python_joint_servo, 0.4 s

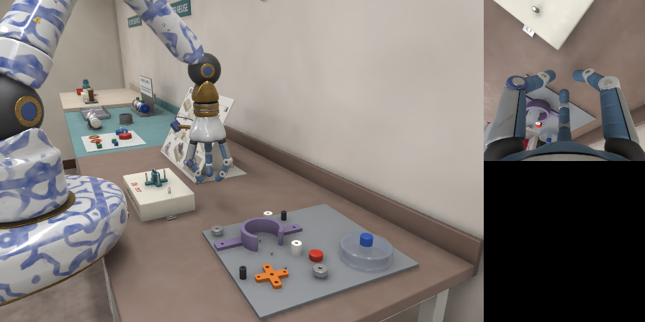R joints -45 32 -36 119 30 39 -18, 443 104 100, 0 0 -100, 99 14 0, 33, tips 0 -24 147, 21 12 147, -21 12 146. Torso joints 575. Base. Camera 135 -679 411, 43 85 -31, 89 -46 -2
arm.servo_j([-0.782, 0.554, -0.622, 2.071, 0.515, 0.674, -0.321])
arm.gripper.move(0.033)
arm.move_thumb(0.000, -0.024, 0.147)
arm.move_index(0.021, 0.012, 0.147)
arm.move_middle(-0.021, 0.012, 0.146)
torso.move(0.575)
base.move(0.000, 0.000, 0.000)

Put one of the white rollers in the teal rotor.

arm.servo_j([-0.510, 0.683, -0.589, 1.901, 0.559, 0.724, -0.455])
